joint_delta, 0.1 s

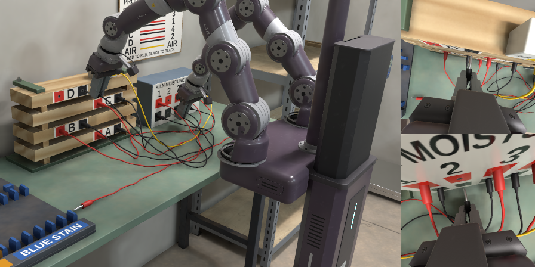R joints -7 39 -1 113 -18 8 23, 529 -144 49, 37 0 -93, 0 -100 0, 13. L joints 12 24 -8 105 7 38 -16, 526 271 220, 37 0 -93, 1 -100 0, 13. Torso joints 604. Base. Camera -514 1204 651, 53 -76 -37, -80 -60 7

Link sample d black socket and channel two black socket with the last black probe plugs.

R500509495488517508482488 L499511498484498507503487
